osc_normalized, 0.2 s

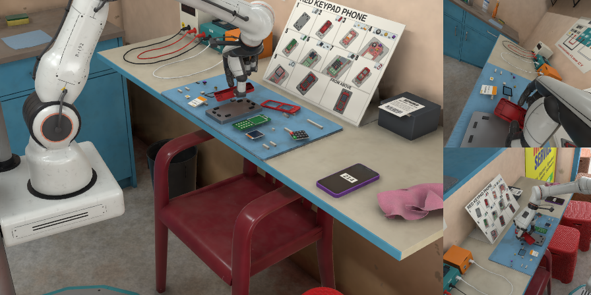R 611 132 51, -1 1 -100, 21 98 1, 25, tips 23 34 155, 24 98 157, 9 64 89, -14 60 80, -31 60 72. Base. Camera -131 -1332 791, 37 79 -49, 90 -44 -2

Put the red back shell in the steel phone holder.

[-0.057, -0.114, 0.000, -0.007, 0.004, 0.221, 0.85, 0.000, 0.000, 0.000, 0.000, 0.000, 0.000, 0.000, 0.000, 0.000, 0.000, 0.000, 0.000, 0.000, 0.000, 0.000, 0.000, 0.000, 0.000]
